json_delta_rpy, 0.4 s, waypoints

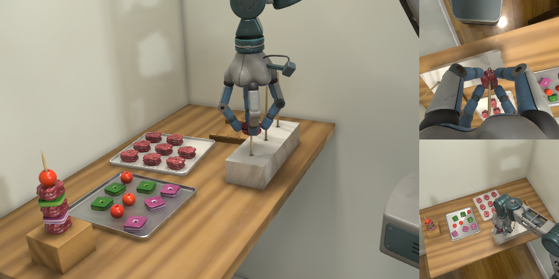R 486 135 136, -1 -1 -100, 67 74 -1, 39, tips 0 -28 158, 28 0 157, 0 30 157, -28 0 157. Base. Camera -133 828 507, 68 -62 -40, -69 -72 -5

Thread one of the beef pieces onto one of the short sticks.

{"arm": {"position": {"x": 0.4, "y": 0.9, "z": -20.1}, "rotation": {"roll": 0.2, "pitch": -0.2, "yaw": 0.0}, "grip": 0.15, "thumb": {"thumb_x": 0.0, "thumb_y": 4.9, "thumb_z": -1.5}, "index": {"index_x": -5.9, "index_y": 0.0, "index_z": -2.2}, "middle": {"middle_x": 0.0, "middle_y": -7.0, "middle_z": -2.4}, "ring": {"ring_x": 6.0, "ring_y": 0.0, "ring_z": -2.3}}, "base": {"forward": 0.3, "left": 0.0, "turn_left": 0.0}}
